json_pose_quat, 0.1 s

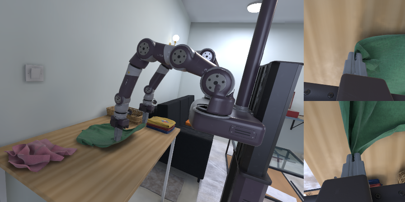R 462 -132 120, 0 0 -100, 100 -4 0, 3. L 490 136 84, 3 -1 -100, 98 -21 3, 2. Base. Camera 70 758 463, 37 -91 -19, -91 -40 14
{"right": {"position": [0.462, -0.132, 0.120], "rotation": [0.001, 0.720, 0.694, 0.002], "gripper": 0.003}, "left": {"position": [0.490, 0.136, 0.084], "rotation": [0.012, 0.776, 0.630, 0.009], "gripper": 0.002}, "base": [0.000, 0.000, 0.000]}

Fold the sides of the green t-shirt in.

{"right": {"position": [0.427, -0.132, 0.088], "rotation": [-0.018, 0.720, 0.694, -0.022]}, "left": {"position": [0.462, 0.136, 0.063], "rotation": [-0.003, 0.776, 0.630, -0.004], "gripper": 0.003}}
